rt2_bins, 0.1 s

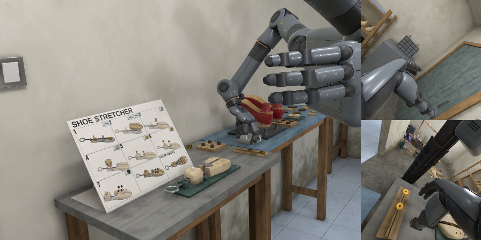R 250 -432 79, 8 -2 -100, -57 82 -6, 66, tips 16 5 124, 27 88 125, 6 88 125, -13 40 67. L 375 424 429, 88 -48 -5, -48 -88 1, 96, tips 17 13 122, 29 -106 123, 6 -107 125, -18 -107 121. Base. Camera 532 894 465, -1 -98 -22, -100 3 -6

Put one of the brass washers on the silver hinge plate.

0 124 123 122 129 132 126 80 128 128 128 128 128 128 128 128 128 128 128 128 128 128 128 128 128 128 0 128 128 128 128 128 128 128 128 128 128 128 128 128 128 128
